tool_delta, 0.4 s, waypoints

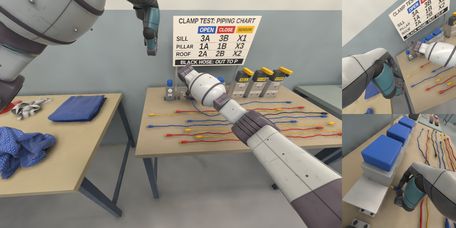R 155 499 760, -22 95 22, 98 21 5, 0, tips 25 42 133, 28 70 136, 9 56 80. L -58 101 425, 0 100 0, 7 0 -100, 13, tips 24 -34 133, 26 -81 135, 8 -55 93. Base. Head -4 40. Camera 530, 0 64 77, 100 0 0

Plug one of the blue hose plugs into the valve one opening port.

R508500502500501500499t500504498i501495497m500500500 L500500500500500500499t500501500i500501500m500500500
